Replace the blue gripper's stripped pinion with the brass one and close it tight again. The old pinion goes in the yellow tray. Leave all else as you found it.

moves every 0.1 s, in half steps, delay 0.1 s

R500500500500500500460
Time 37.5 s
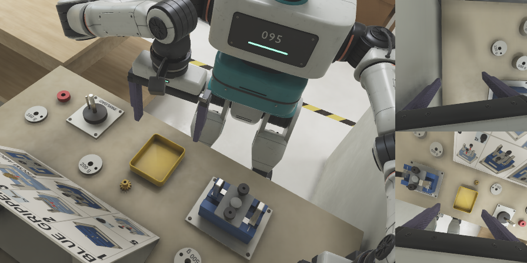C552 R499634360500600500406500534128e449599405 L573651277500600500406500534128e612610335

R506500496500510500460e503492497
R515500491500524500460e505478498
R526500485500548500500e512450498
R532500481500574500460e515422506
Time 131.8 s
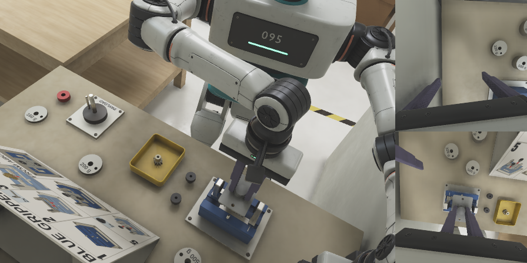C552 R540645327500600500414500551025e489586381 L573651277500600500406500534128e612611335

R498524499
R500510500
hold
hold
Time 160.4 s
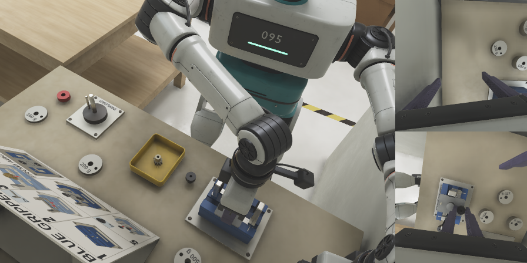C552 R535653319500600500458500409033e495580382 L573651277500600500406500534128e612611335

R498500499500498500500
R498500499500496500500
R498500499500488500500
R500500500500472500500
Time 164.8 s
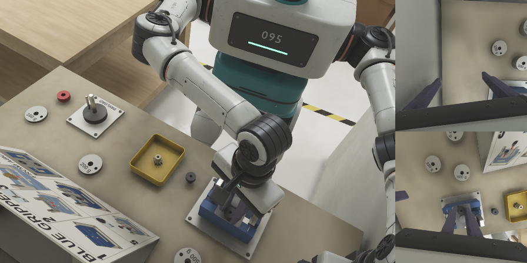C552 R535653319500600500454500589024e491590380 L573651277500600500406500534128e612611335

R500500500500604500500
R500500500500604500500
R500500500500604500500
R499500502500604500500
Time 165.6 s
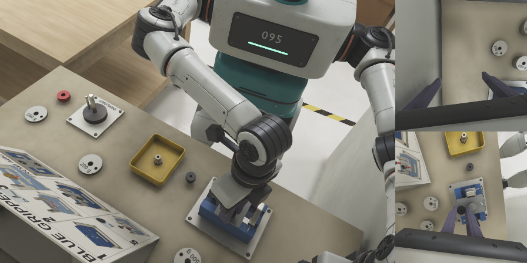C552 R535653319500600500589500545024e491588380 L573651277500600500406500534128e612611335

R501500503502604501500
R501500503502604501500
R501500503500604500500
R501500503500604500500
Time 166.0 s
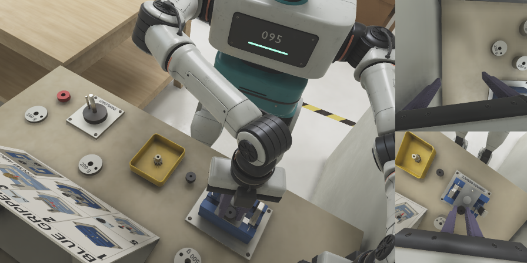C552 R535653319500600500591500459024e492585381 L573651277500600500406500534128e612611335

R501500503502600501500
R502500501503596499500
R502500501500594500500
R500500500500592500500
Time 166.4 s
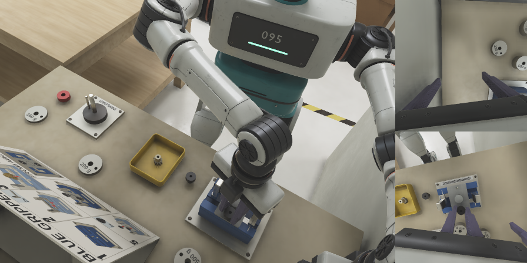C552 R535653319500600500549500413025e493583381 L573651277500600500406500534128e612611335

R498500499500594500500
R500500500500588500504
R500500500500554500500
hold
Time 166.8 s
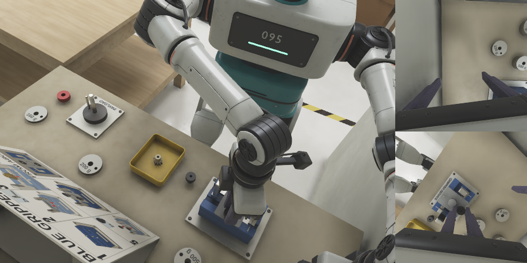C552 R535653319500600500487500401025e494581382 L573651277500600500406500534128e612611335

hold
R499500502502502501500
R499500502502502501504
hold
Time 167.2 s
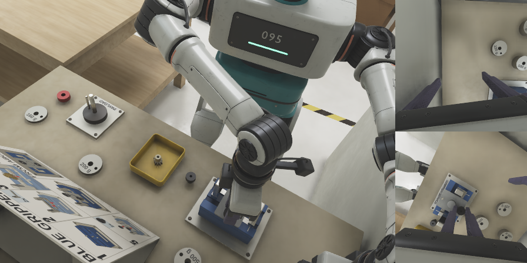C552 R535653319500600500484500401025e494581382 L573651277500600500406500534128e612611335

hold
R499500502500500500514
hold
hold
hold
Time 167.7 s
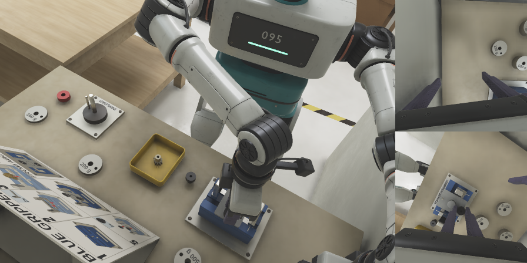C552 R535653319500600500484500401039e494581382 L573651277500600500406500534128e612611335

hold
hold
R500492500
R500480500
R500464500
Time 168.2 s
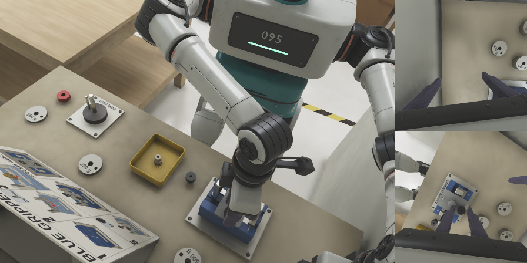C552 R535651319500600500484500401039e494580382 L573651277500600500406500534128e612611335

R500450500500498500500
R495446507500480500500
R488454519500452500500
R481466529500430500500
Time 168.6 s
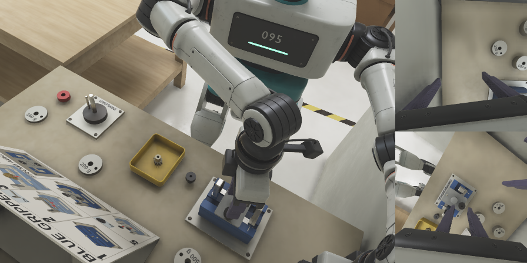C552 R534640321500600500501500400039e493576384 L573651277500600500406500534128e612611335

R476478538500412500500
R472488540500404500500
R472494542502402501500
R473500545502402501500
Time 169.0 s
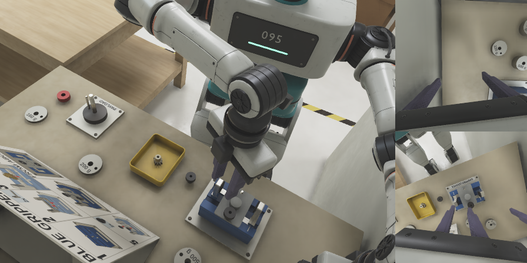C552 R528637329500600500565500424039e482574389 L573651277500600500406500534128e612611335

R473504545500400500500e449504524
R471506544500400500500e451506525
R473508543502402501500
R474516541502402501500
